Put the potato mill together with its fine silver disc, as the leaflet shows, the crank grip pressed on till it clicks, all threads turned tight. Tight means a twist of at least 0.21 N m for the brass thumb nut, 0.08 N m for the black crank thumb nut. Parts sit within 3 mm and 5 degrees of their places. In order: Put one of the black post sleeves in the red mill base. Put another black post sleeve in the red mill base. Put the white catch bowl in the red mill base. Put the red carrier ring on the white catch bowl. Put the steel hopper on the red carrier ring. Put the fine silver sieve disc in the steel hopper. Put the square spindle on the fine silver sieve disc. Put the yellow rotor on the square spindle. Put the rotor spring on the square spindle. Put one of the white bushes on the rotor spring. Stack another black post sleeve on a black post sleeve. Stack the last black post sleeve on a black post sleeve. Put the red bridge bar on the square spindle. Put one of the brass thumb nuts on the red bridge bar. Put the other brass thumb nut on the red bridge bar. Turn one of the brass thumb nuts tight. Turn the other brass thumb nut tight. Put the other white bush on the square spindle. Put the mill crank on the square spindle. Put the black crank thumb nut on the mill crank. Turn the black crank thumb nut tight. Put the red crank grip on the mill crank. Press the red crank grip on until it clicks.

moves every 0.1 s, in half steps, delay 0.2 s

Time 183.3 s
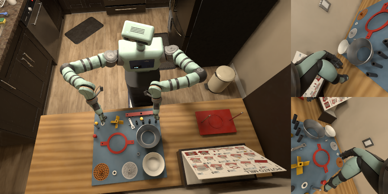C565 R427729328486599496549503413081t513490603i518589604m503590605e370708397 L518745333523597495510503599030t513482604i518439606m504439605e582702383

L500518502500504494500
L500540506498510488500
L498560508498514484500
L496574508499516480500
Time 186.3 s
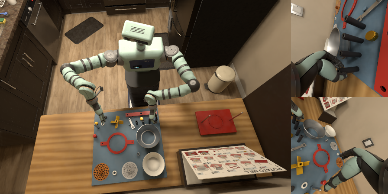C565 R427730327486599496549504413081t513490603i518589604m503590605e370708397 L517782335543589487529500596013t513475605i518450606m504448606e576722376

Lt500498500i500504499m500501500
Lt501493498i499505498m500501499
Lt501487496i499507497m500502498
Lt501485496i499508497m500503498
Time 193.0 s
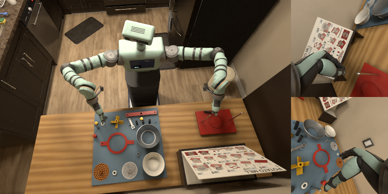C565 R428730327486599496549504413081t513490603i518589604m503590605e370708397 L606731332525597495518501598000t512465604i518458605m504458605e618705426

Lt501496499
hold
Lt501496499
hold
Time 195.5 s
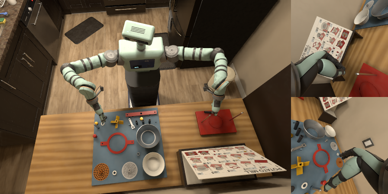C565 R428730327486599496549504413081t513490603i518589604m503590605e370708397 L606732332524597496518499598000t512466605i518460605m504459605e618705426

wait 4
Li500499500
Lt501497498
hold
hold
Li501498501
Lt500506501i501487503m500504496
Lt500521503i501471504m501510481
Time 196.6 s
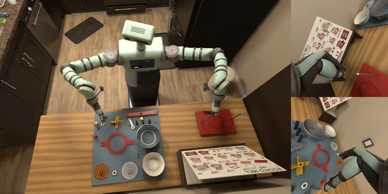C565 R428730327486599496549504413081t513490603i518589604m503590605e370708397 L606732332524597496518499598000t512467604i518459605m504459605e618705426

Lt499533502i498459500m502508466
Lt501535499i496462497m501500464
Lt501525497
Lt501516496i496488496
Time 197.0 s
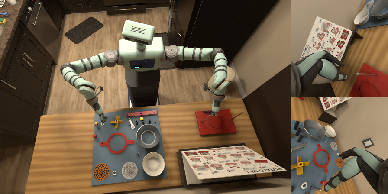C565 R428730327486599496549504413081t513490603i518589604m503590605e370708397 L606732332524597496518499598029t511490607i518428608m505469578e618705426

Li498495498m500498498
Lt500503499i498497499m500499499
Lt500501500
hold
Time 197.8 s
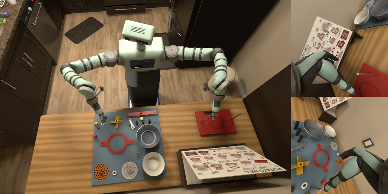C565 R428730327486599496550504413081t513490603i518589604m503590605e370708397 L606733333527596496517499598059t512509604i513412604m505463562e619705427

L519532545497494466500t500491500i500512500
L521534547495494464500t500494499i500513500
L521538545495494464500t500497498i500513500
L521542545495492464500t500493499i500511500
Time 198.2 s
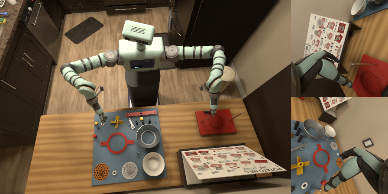C565 R428730328486599496549504413081t513490603i518589604m503590605e370708397 L611739340546588495514499599039t513496606i513426605m505463562e620706435

L519548545497492464500t500489500i500505500
L517564540497494468500t500493500i500501500
L515578532497496474500t500497500i500505499
L511584522498498482500i500502500
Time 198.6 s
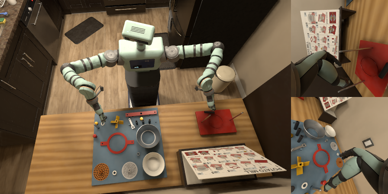C565 R428730328486599496549504413081t513490603i518589604m503590605e370708397 L616749350569572495508499600025t513488604i513437605m505463562e621707441

L506586510t500499500i500499500
L500586504500498498500t500495500i500503500
L498582502t500498500i500500501
L500568502t500498500i500502500
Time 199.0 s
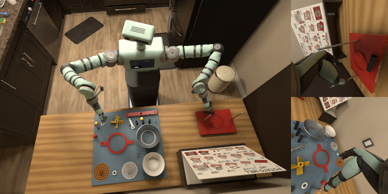C565 R428730327486599496550504413081t513490603i518589604m503590605e370708397 L618768353576564495506500600022t513486604i513438605m505463562e622712437

L500550504t500499500i500499500
L498526504
hold
hold
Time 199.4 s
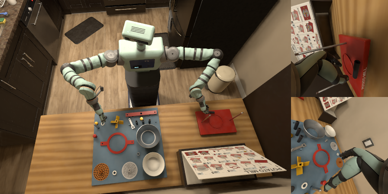C565 R428730327486599496549504413081t513490603i518589604m503590605e370708397 L618782353577564496506500600019t513483604i513440605m505463562e623717433

hold
hold
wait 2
L502496500
hold
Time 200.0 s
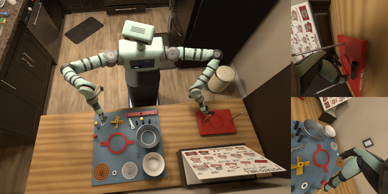C565 R428730327486599496549504413081t513490603i518589604m503590605e370708397 L618782353576564496506500600019t513483604i513439605m505463562e623718433

hold
hold
L498510506
L498524506500502500500
L498530504e498510486
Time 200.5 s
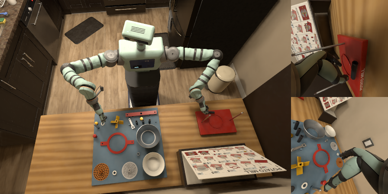C565 R428730327486599496549504413081t513490603i518589604m503590605e370708397 L618783353576564495506500600019t513483604i513439605m505463562e623718433

L500532504
L500528502
L500520502
L498508502
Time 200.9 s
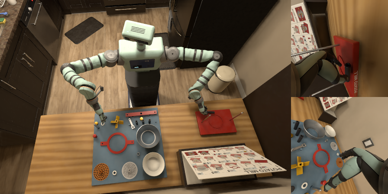C565 R428730327486599496549504413081t513490603i518589604m503590605e370708397 L618791354576564495507500600019t513483604i513439605m505463562e623721430

hold
hold
L500496502
Lt500497500i500502500
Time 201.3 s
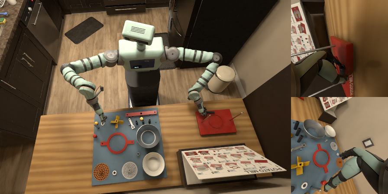C565 R428730327486599496549504413081t513490603i518589604m503590605e370708397 L618792354576564495507500600019t513483604i513439605m505463562e623722430

Lt500495500i500505500
hold
Lt500496500i500505500
Lt500496500i500505500
Lt500496500i500505500
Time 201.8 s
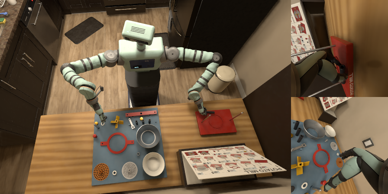C565 R428730327486599496549504413081t513490603i518589604m503590605e370708397 L618792354576564495507500600011t513478604i513444605m505463562e623722430

Lt500496500i500505500
Lt499496500i500505500
Lt500498499i500503499
Lt500493498i501508497m500500499
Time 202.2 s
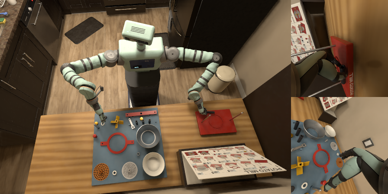C565 R428730327486599496549504413081t513490603i518589604m503590605e370708397 L618792354576564495507500600006t513475605i513448606m505463562e623722430

Lt501487496i502513495m500500497
Lt502485495i503514495
L500494502t502485495m500500497
L500480502t502485495m500500497
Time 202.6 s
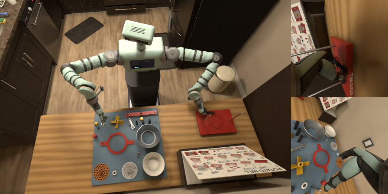C565 R428730327486599496549504413081t513490603i518589604m503590605e370708397 L618792354576564495507500600004t513474604i514450605m505463560e623722430

L500464502500500502500i501514495
L500454502500500510500m500500497
L500450502502500518500
L502454502501500526500
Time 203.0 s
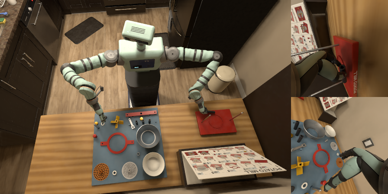C565 R428730327486599496549504413081t513490603i518589604m503590605e370708397 L618786354574567495507500600004t513473604i513449605m505463557e623718433

L504462502503500534500m500500498
L504462502503500536500
L504464502501498536500
L504464500501500538500m500499498
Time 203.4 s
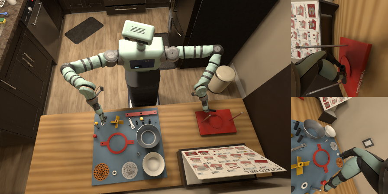C565 R428730327486599496549504413081t513490603i518589604m503590605e370708397 L618777354554584497507499600004t513473604i513450605m505463554e622710441

L504464502503500538500
L504464502503500536500
L504466502501500536500
L504466500501500536500
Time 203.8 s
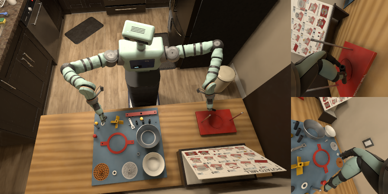C565 R428730327486599496549504413081t513490603i518589604m503590605e370708397 L618770354528596498507500600005t513473604i513450605m505462553e622706447

L504468502503500534500
L502472502503500530500
L502476502501500524500
L500486502500500514500
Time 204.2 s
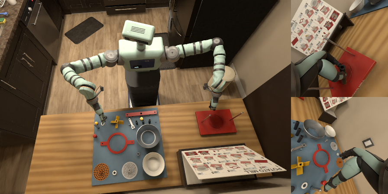C565 R428730327486599496549504413081t513490603i518589604m503590605e370708397 L619764354504600500507500600005t513473604i513450605m505462553e621705449

L500494502
hold
hold
hold
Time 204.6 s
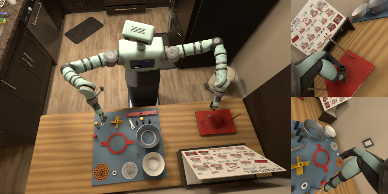C565 R428730327486599496549504413081t513490603i518589604m503590605e370708397 L619764354500600500507500600005t513473604i513450605m505462553e621705449

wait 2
L498498504
hold
L498496502
L498496502
hold
L496488498500498504500
L494470488498492512500
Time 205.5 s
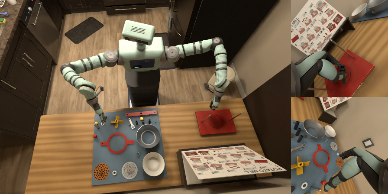C565 R428730327486599496549504413081t513490603i518589604m503590605e370708397 L618764354500600500507500600005t513473604i513450605m505462553e621705449

L491452480495488520500
L487438474495484526500
L485430468495482530500
L485428468495482532500
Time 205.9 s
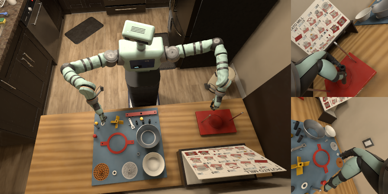C565 R428730327486599496549504413081t513490603i518589604m503590605e370708397 L617757350489599498500502600005t513473604i513450605m505462553e621705447

L485430468493482532500
L485430468493482530500
L485430468493482530500
L485430468493480532500
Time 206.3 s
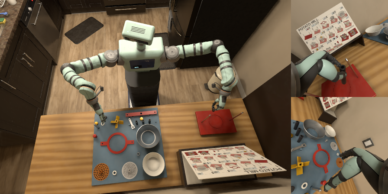C565 R428730327486599496549504413081t513490603i518589604m503590605e370708397 L613741342466594491485504599005t513473604i513450605m505462553e621706442

L485438470493482530500
L485452472495484528500
L489478480495488522500
L494516492
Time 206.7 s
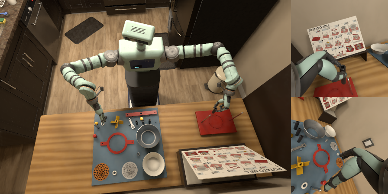C565 R428730327486599496549504413081t513490603i518589604m503590605e370708397 L609727335447583481471503596005t513473604i513450605m505462553e621706437

L498528502498498502500
L500514504
hold
hold
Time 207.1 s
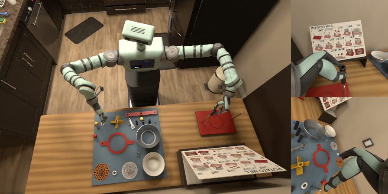C565 R428730327486599496549504413081t513490603i518589604m503590605e370708397 L608730332442579478467502594005t513473604i513450605m505462553e621707438

hold
L500504504500500502500
L502510506500500506500
L502510506
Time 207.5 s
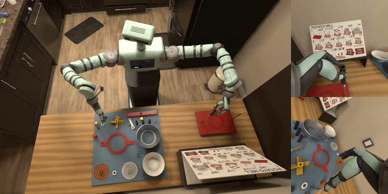C565 R428730327486599496549504413081t513490603i518589604m503590605e370708397 L608731332442578478466502594005t513473604i513450605m505462553e621707438

L502508504498500502500
L498506504
L498506502
L498506502
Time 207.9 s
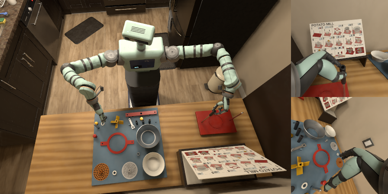C565 R428730327486599496549504413081t513490603i518589604m503590605e370708397 L608733333440577477466502594005t513473604i513450605m505462553e621707439

L498506502
hold
hold
hold
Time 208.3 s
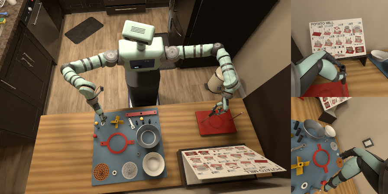C565 R428730327486599496549504413081t513490603i518589604m503590605e370708397 L608735333440577477467502594005t513473604i513450605m505462553e621707439

L498504502
L498514502
L500530502
L500548504
L500556502e500504494
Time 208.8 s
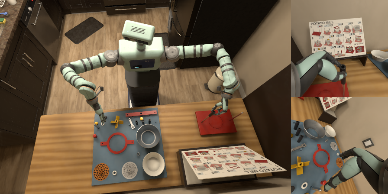C565 R427730328486599496549504413081t513490603i518589604m503590605e370708397 L608737333440577477467502594005t514473604i513449605m505462553e622708439

L500564502
L498570502
L498576502
L498576502
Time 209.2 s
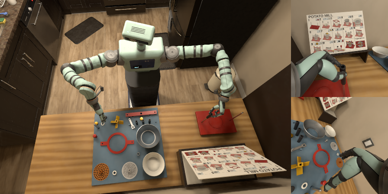C565 R428730328486599496549504413081t513490603i518589604m503590605e370708397 L608753333440577477467502594005t513473604i513450605m505462553e622710438

L498576502
L500574502
L500570502
L500550502
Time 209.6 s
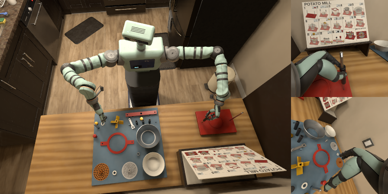C565 R428730327486599496550504413081t513490603i518589604m503590605e370708397 L608769333440577477467502594005t513473604i513450605m505462553e623715435

L498526502
L498510502
hold
hold
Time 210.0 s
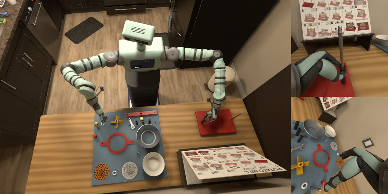C565 R428730328486599496549504413081t513490603i518589604m503590605e370708397 L608779333440577477467502594005t514473604i513450605m505462553e623719433

hold
Lt501490497i502511496
Lt500497499i500504499
Lt500501500i500499500
Lt500501500
Lt500501500i500498500
Lt500502500i500498500
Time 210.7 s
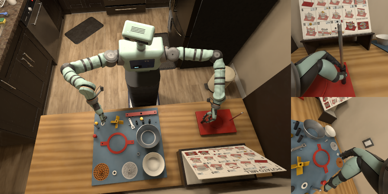C565 R428730327486599496549504413081t513490603i518589604m503590605e370708397 L608779333440577477467502594008t514476604i513448605m505462553e623719433

Lt500506500i500493500m500500501
Lt500508500i500492500m500499503
Lt499505500m500500504
Lm500500505
Lm500500505
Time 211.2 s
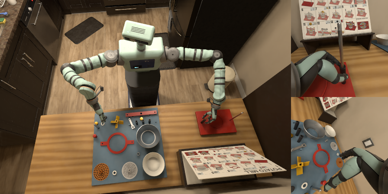C565 R428730327486599496549504413081t513490603i518589604m503590605e370708397 L608779333440577477467502594018t513482604i513440605m505462555e623719433

Lm500501504
L502494504m500500502e502508500
L512478506m500500501e502502510
L524462513m500500501e502494514
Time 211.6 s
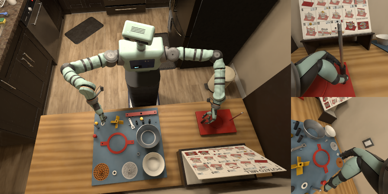C565 R428730327486599496549504413081t513490603i518589604m503590605e370708397 L608779333440577477467502594019t513482604i513439606m505463560e623719434

L526442513
L522424511
L512406506m500500501
L502396504
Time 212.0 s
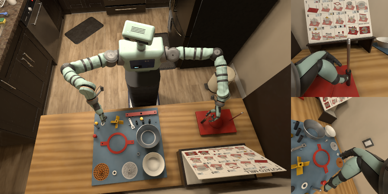C565 R428730327486599496549504413081t513490603i518589604m503590605e370708397 L614767335440577477466502594019t513482604i513439606m505463561e623715438

L498394502
L498396502m500501501
L500414502
L498436502
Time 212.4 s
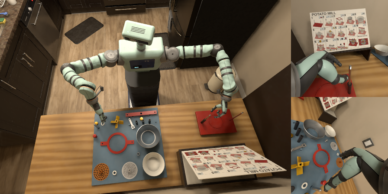C565 R428730327486599496549504413081t513490603i518589604m503590605e370708397 L614745335440577477466502594019t513482604i513439606m505463562e622710440

L498464502
hold
hold
hold
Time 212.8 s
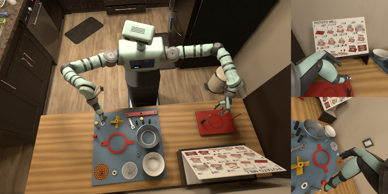C565 R428730327486599496550504413081t513490603i518589604m503590605e370708397 L614736335440577477467502594018t513482604i513439606m505464562e622708440

Lt500501500i500498500
L498496502t500507501i500492501m499499509
Lt500517502i501482501m499491527
Lt500524500i502477499m498467540
Lt500521497i502481497m499450532
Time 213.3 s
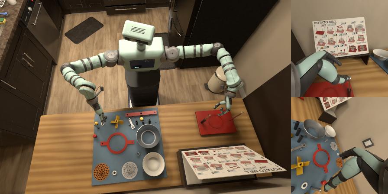C565 R428730327486599496549504413081t513490603i518589604m503590605e370708397 L614736335440577477467502594037t513494606i513426607m504461581e622708440

Lt500513497i502489497m499461516
Li503495499m500476502
Lm500489500
hold
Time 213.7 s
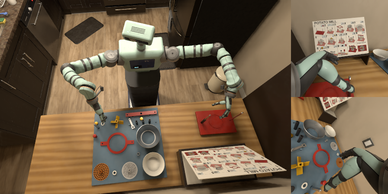C565 R428730327486599496549504413081t513490603i518589604m503590605e370708397 L614736335440577477467502594081t513510603i517411604m503415605e622708440

hold
L474502501498506494500t500492501i500503501m500504500
L446508501496512486500t500486501i500509501m500510499
L420514500497516480500t500485501i500511501m500511500
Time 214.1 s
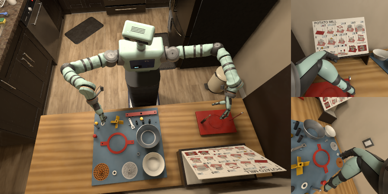C565 R428730327486599496549504413081t513490603i518589604m503590605e370708397 L612737335441578478468503595081t513509604i518411604m503411606e622708440

L402518499495520476500t500487500i500512500m500512500
L394520499495522474500t500487500i500511500m500512500
L394520499495522474500t500487500i500511500m500512500
L394520499495522474500t500493500i500512500m500512500
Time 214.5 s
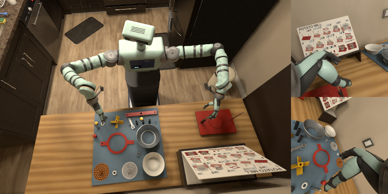C565 R428730328486599496549504413081t513490603i518589604m503590605e370708397 L593742335453586482483511598053t513492604i517426605m503426605e622709438

L394522499493524476500t500495500i500507500m500505500e493508452
L396522499493524476500i500505500m500505500e489512442
L394520499495522474500m500501500e486518432
L394522499495522474500t501493499i500505499m500503499
